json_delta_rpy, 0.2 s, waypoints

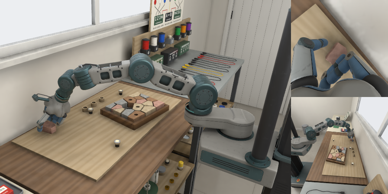R 790 336 50, 47 3 -88, 5 -100 0, 94, tips 0 -56 157, -23 0 97, 0 56 157, 15 0 130. Base. Camera -81 1128 719, 41 -81 -42, -88 -48 6

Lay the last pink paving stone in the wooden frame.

{"arm": {"position": {"x": 0.6, "y": -0.4, "z": -3.2}, "thumb": {"thumb_x": 0.0, "thumb_y": 0.0, "thumb_z": 0.1}, "index": {"index_x": -0.6, "index_y": 0.0, "index_z": 2.0}, "middle": {"middle_x": 0.0, "middle_y": -0.4, "middle_z": 0.0}, "ring": {"ring_x": 2.5, "ring_y": 0.0, "ring_z": -2.6}}}
